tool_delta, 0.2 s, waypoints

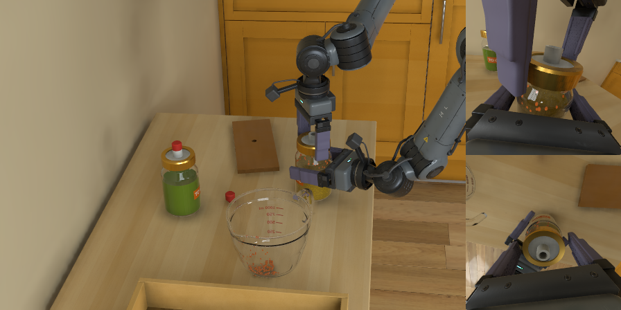R 130 871 1466, 0 100 0, -28 0 96, 94. L 118 926 1476, -82 10 56, 56 0 83, 94. Base. Camera 1003, -3 52 85, 100 5 0

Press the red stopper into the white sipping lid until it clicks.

R500499495500500493500 L501500491500500500500 B500500500
